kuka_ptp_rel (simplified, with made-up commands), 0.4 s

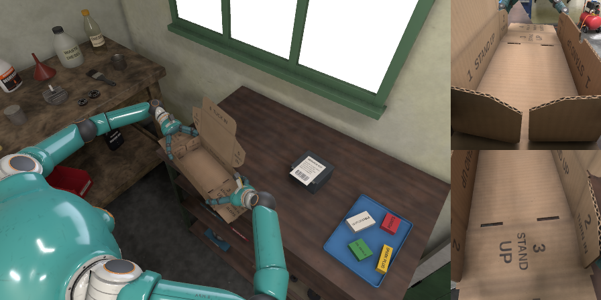R joints 68 80 -49 104 121 -45 38, 532 -170 864, 20 75 -63, 96 -27 -1, 126, tips 0 -86 139, 12 68 147, -12 69 147. L joints 77 49 -46 59 140 -78 -1, 585 94 866, -16 -94 -31, -98 17 -1, 126, tips 0 80 143, 12 -78 144, -12 -77 145. Torso joints 395. Base. Camera 111 -556 1735, 48 45 -75, 64 -76 -4

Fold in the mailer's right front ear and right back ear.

R: PTP_REL {A1 0.24, A2 0.11, A3 -0.48, A4 0.86, A5 -1.15, A6 1.25, A7 1.77}
R: GRIP(102.1)
R: SET_thumb({thumb_x 0.0, thumb_y 24.2, thumb_z 9.4})
R: SET_index({index_x 0.0, index_y -10.9, index_z 4.0})
R: SET_middle({middle_x 0.0, middle_y -11.9, middle_z 4.3})
L: PTP_REL {A1 0.01, A2 -0.02, A3 0.00, A4 -0.07, A5 0.01, A6 -0.04, A7 -0.03}
L: GRIP(125.4)
